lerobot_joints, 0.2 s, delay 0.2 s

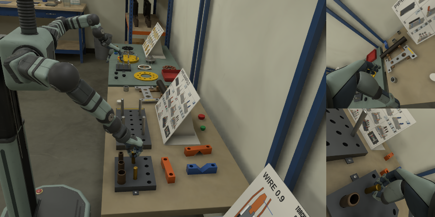R joints 115 52 20 109 6 19 -63, 488 -294 73, 0 0 -100, 97 24 0, 6, tips 12 27 104, 21 49 106, 5 42 104, -8 34 49. L joints 171 90 26 125 84 22 -34, 411 429 252, 0 0 -100, -91 -42 0, 81, tips 13 10 103, 18 -89 104, 3 -89 105, -11 -90 102. Torso joints 818. Base. Camera 400 -1251 808, 18 87 -46, 98 -16 8
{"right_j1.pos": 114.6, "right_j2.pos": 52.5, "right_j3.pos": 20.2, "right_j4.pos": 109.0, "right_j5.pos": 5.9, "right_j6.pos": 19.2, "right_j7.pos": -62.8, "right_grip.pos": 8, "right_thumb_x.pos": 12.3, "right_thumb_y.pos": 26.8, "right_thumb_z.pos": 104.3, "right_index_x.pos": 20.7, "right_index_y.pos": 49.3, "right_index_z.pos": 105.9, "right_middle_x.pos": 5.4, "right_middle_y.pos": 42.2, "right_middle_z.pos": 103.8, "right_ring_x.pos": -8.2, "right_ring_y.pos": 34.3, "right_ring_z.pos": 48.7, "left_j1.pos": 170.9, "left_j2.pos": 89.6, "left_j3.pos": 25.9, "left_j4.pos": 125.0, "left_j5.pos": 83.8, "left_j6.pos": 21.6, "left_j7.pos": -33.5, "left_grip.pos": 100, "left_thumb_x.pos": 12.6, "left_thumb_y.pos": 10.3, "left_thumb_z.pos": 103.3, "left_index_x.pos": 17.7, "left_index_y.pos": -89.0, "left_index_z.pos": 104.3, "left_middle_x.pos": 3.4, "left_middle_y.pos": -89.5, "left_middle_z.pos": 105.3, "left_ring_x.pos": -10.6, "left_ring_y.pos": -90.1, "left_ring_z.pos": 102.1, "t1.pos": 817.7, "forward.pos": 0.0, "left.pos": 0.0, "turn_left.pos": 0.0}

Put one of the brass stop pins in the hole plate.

{"right_j1.pos": 121.9, "right_j2.pos": 53.7, "right_j3.pos": 19.0, "right_j4.pos": 112.6, "right_j5.pos": 10.7, "right_j6.pos": 18.0, "right_j7.pos": -60.9, "right_grip.pos": 0, "right_thumb_x.pos": 14.3, "right_thumb_y.pos": 35.7, "right_thumb_z.pos": 102.3, "right_index_x.pos": 18.7, "right_index_y.pos": 40.5, "right_index_z.pos": 103.1, "right_middle_x.pos": 5.3, "right_middle_y.pos": 41.7, "right_middle_z.pos": 103.5, "right_ring_x.pos": -8.2, "right_ring_y.pos": 35.8, "right_ring_z.pos": 47.3, "left_j1.pos": 171.0, "left_j2.pos": 89.9, "left_j3.pos": 26.0, "left_j4.pos": 125.1, "left_j5.pos": 84.1, "left_j6.pos": 21.7, "left_j7.pos": -33.6, "left_grip.pos": 100, "left_thumb_x.pos": 12.6, "left_thumb_y.pos": 10.3, "left_thumb_z.pos": 103.3, "left_index_x.pos": 17.8, "left_index_y.pos": -89.0, "left_index_z.pos": 104.3, "left_middle_x.pos": 3.4, "left_middle_y.pos": -89.5, "left_middle_z.pos": 105.3, "left_ring_x.pos": -10.6, "left_ring_y.pos": -90.1, "left_ring_z.pos": 102.1, "t1.pos": 817.8, "forward.pos": 0.1, "left.pos": 0.0, "turn_left.pos": 0.0}
